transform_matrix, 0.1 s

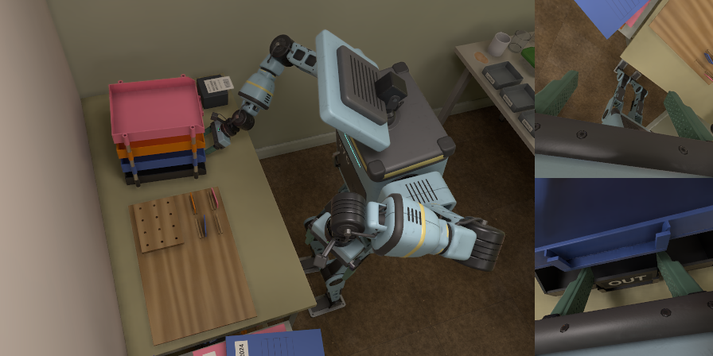R 510 -414 41, 80 -5 -60, -7 -100 0, 80. L 358 371 569, 1 -1 -100, 45 -89 1, 110. Base. Camera 712 762 1611, -22 -51 -83, -96 28 8
right matrix: 0.598 -0.068 0.798 0.510 -0.040 -0.998 -0.055 -0.414 0.800 0.001 -0.600 0.041; gripper: 0.080
left matrix: 0.892 0.451 0.006 0.358 0.451 -0.892 -0.006 0.371 0.003 0.008 -1.000 0.569; gripper: 0.110
base: 0.000 0.000 0.000

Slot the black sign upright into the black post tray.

right matrix: 0.599 -0.068 0.798 0.510 -0.041 -0.998 -0.055 -0.414 0.799 0.000 -0.601 0.041; gripper: 0.090
left matrix: 0.892 0.451 0.006 0.358 0.451 -0.892 -0.005 0.371 0.003 0.007 -1.000 0.569
